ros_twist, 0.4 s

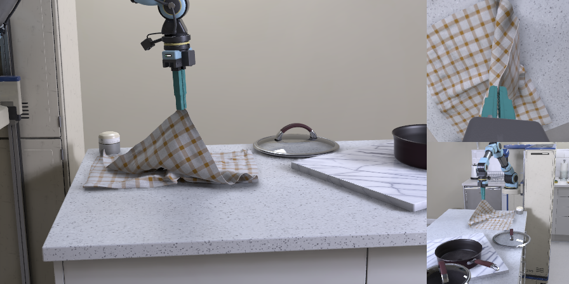R 743 -243 192, 5 1 -100, -46 -89 -3, 2. Camera 839 -1785 477, -1 97 -24, 100 1 -1

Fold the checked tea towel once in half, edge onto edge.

twist: {linear: {x: 0.121, y: 0.194, z: 0.005}, angular: {x: 0.03, y: -0.07, z: -0.15}}
gripper: {position: 0.003}
